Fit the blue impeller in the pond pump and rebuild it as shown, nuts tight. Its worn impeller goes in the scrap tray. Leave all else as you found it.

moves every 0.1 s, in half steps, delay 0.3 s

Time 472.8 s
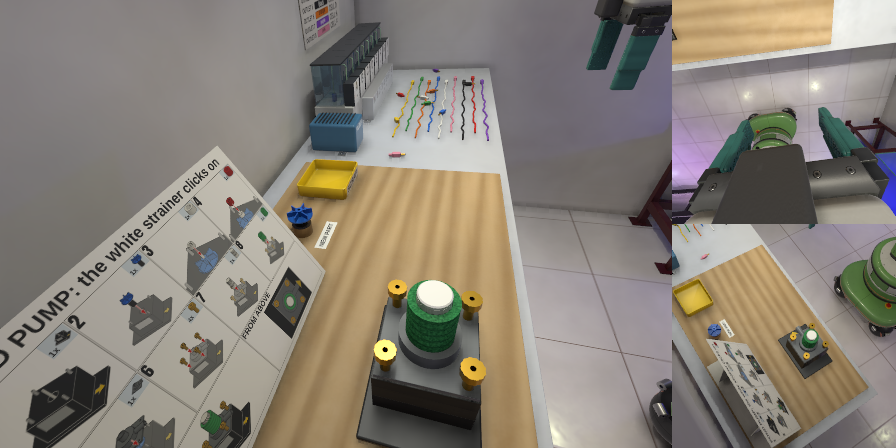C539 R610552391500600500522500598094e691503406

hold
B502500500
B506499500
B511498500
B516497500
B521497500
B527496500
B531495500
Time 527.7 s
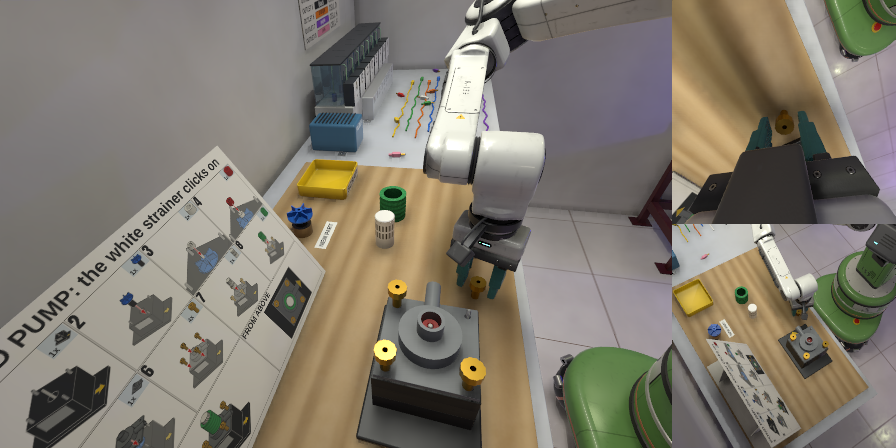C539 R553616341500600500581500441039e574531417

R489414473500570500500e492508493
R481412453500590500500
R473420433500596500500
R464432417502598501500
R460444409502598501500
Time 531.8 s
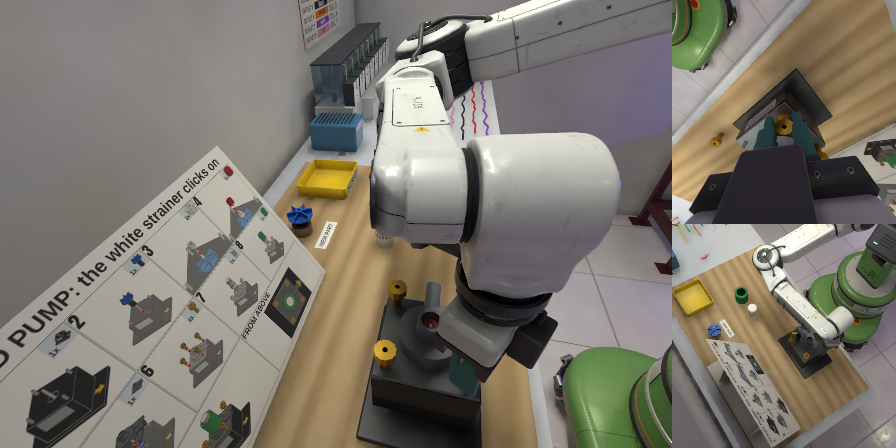C539 R532593294500600500443500418025e536533376

R500498500500386500500
R500498500500386500500
R500498500500384500500
R500498500500384500500
R500498500500386500500
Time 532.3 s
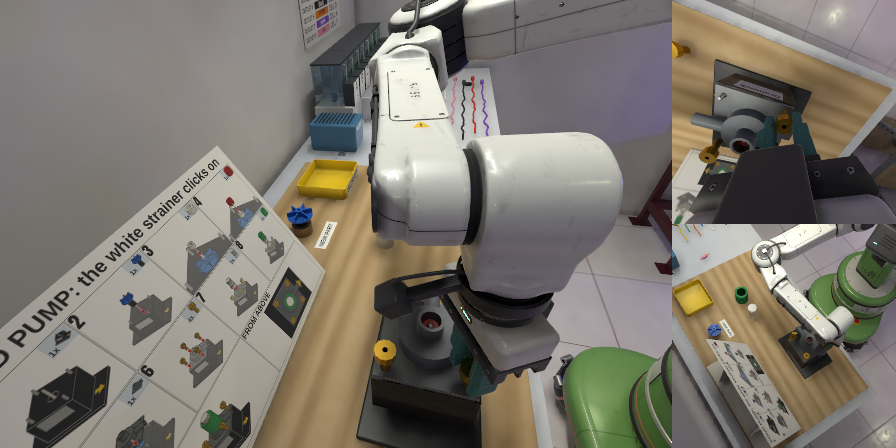C539 R532593293500600500541500409025e533525375

R499498502500386500500
R499498502500386500500
R499498502500384500500e497480497
R499498502500384500500
R499498502500386500500
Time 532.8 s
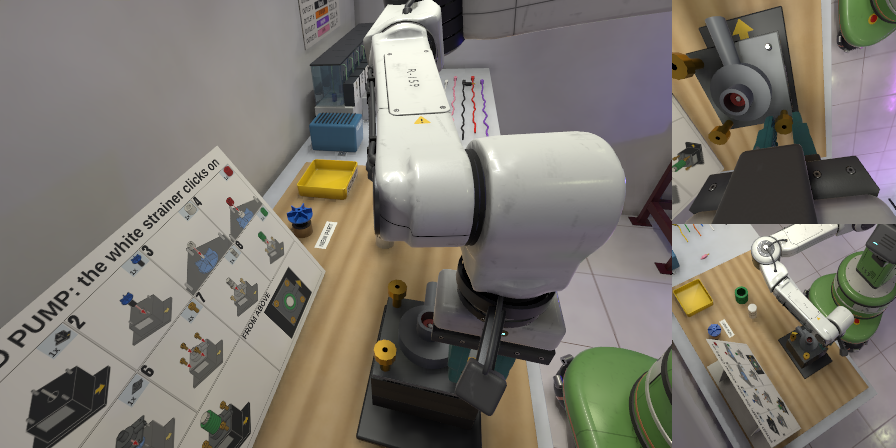C539 R532593293500600500600500490025e531518374

R499498502500386500500
R499498502500386500500e498484495
R497498501500386500500
R497498501502384501500
R497498501502384501500
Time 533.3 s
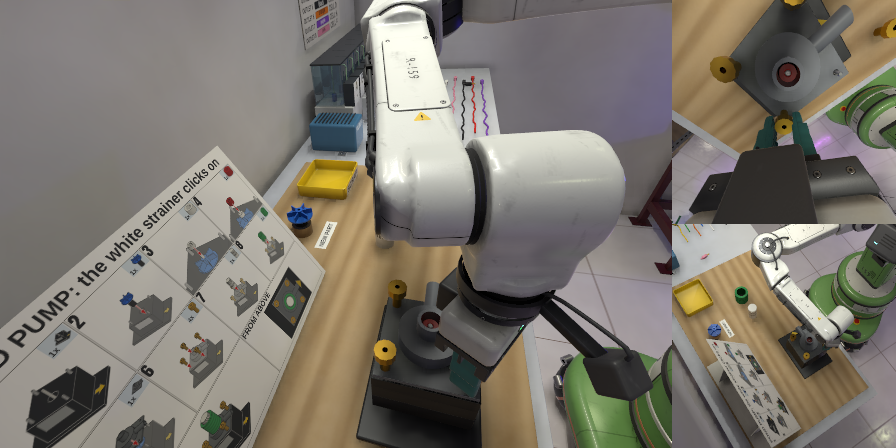C539 R533593293500600500567500574025e531513373

R497498501500386500500
R497498501500386500500
R498498499500392500500
R498498499500430500500
hold
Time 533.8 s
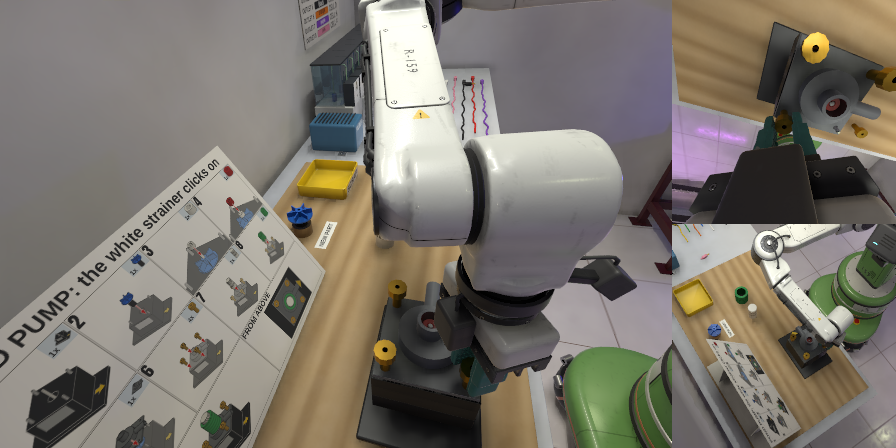C539 R533593293501600500460500592025e530508372

hold
hold
R498498499500500500510
R498498499500500500508
hold
hold
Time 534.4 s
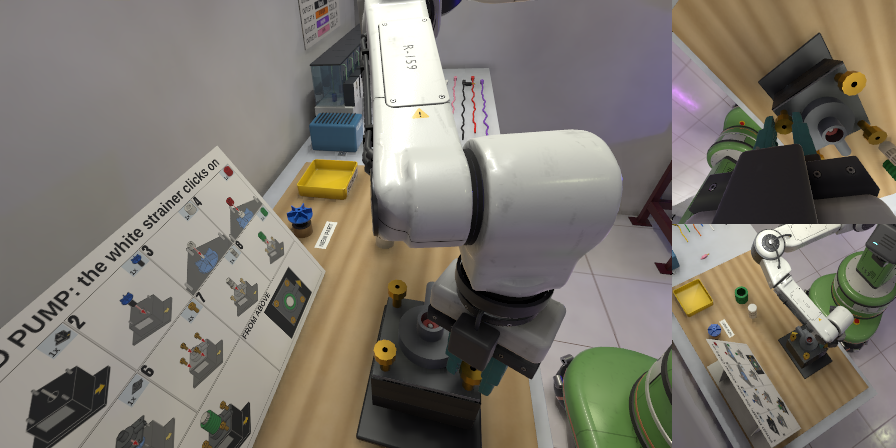C539 R533593294501600500426500567025e530507371

R500500500500502500500
hold
R502500501500526500500e501508504
R502498501500570500500
R500498500500602500500
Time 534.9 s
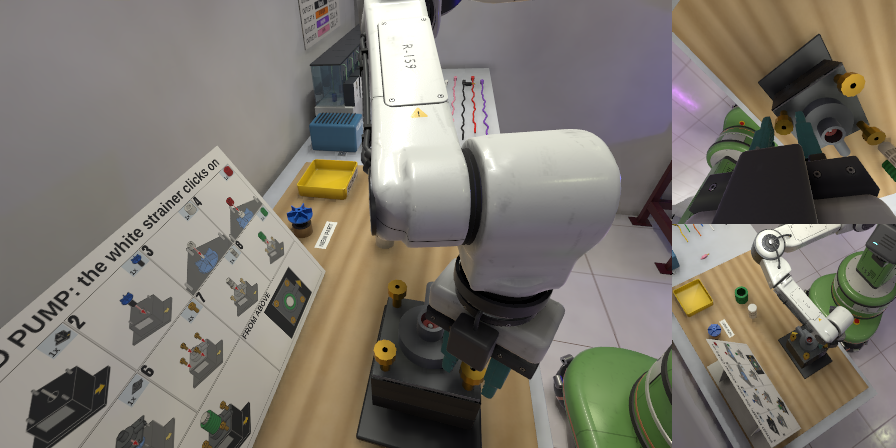C539 R532593293500600500426500567033e530507371

R500500500500612500500e503520503
R500500500500614500500
R500500500502616501500
R500500500502616501500
R500500500500614500500
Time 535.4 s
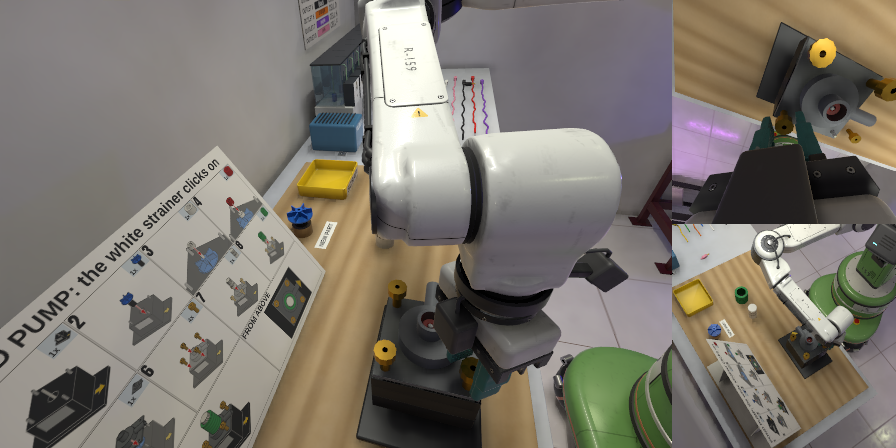C539 R532593293500600500491500600033e530511373

R500498500500614500500e505522510
R502500501500614500500
R500500500499616502500
R500500500499616502500
R500498500500614500500
